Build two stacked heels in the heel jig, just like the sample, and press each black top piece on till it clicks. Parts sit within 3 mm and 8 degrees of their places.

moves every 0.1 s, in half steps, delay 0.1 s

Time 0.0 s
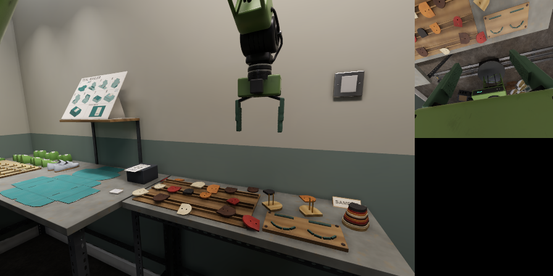C508 R540509384500600500590500457104e488395294

hold
R500494500
R500480500e500482500
R500464500e500464500
R500454500e500456500
R500452500e499458498
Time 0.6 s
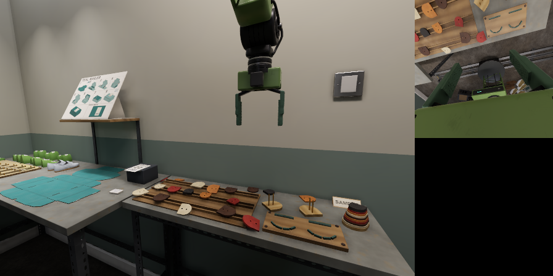C508 R540502384500600500590500457104e488389294

R500454500e499458498
R500458500e500458500
R500466500e502460503
R500480500e503468505
hold
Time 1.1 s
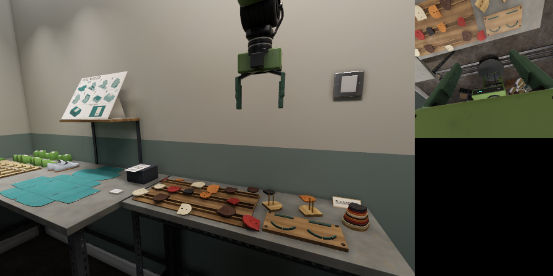C508 R540492384500600500590500457104e488378294

hold
hold
hold
hold
B500502499
B500508495
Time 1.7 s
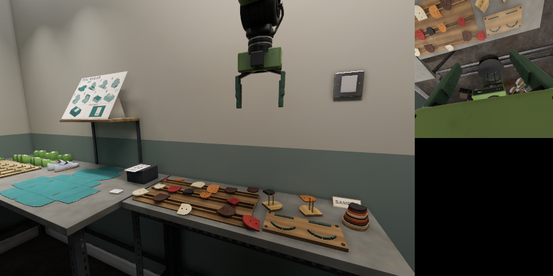C508 R540492384500600500590500457104e488378294

B500516490
B500524486
B500532481
B499539477
B498546473
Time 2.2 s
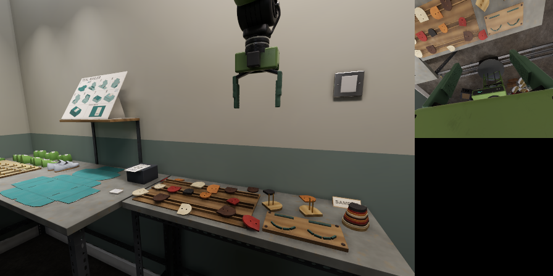C508 R537492385500600500588500452104e479378298

B497551469
B495556466
B494561464
B492564462
B489566460
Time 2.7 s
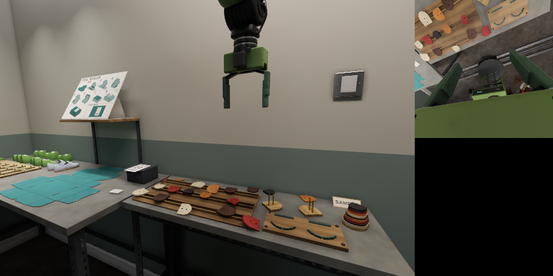C508 R528492385500600500581500442104e458378306

B487567459
B485568459
B483567460
B481565461
B480561462
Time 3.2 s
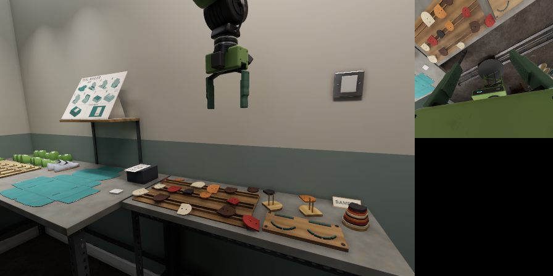C508 R513492382500600500572500430104e433378314

B480557463
B480552466
B480547470
B481541473
B483535477
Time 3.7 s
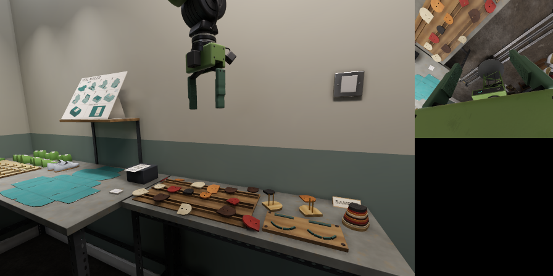C508 R499492378500600500562500422104e412378320

B486528481
B489521485
B493514490
B496507495
hold
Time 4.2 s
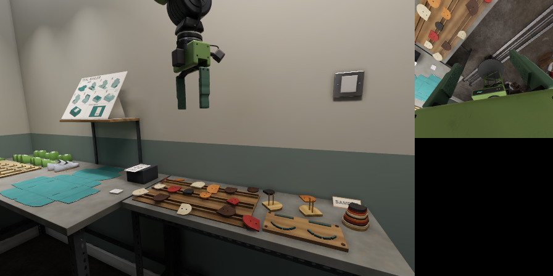C508 R493492375500600500557500418104e403378322

hold
hold
hold
R503502500500502500465
R522518507500514500500
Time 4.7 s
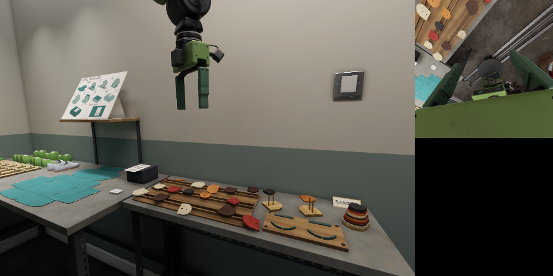C508 R493492375500600500557500418104e404378322

R545534512500528500500
R573554520500544500500
R589566525500556500500
R600574530500562500500
R600576530502564499500
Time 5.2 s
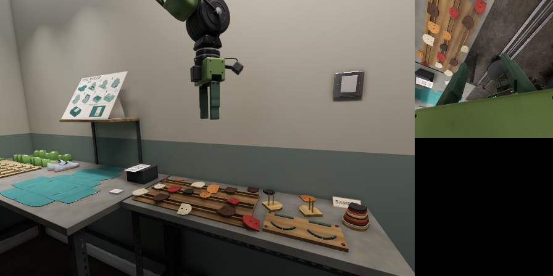C508 R510505380500600500523500403069e424388331

R601576529502564499500
R601576529502564499500
R604578529500564497500
R601576529500566497500
R602576531502566499500
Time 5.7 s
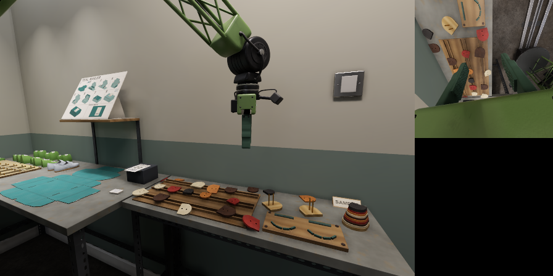C508 R537525387500600500463500407069e450407342

R601576529502564499500
R603576528502564499500
R601576529502564499500
R602576531502564499500
R602576531500564497500
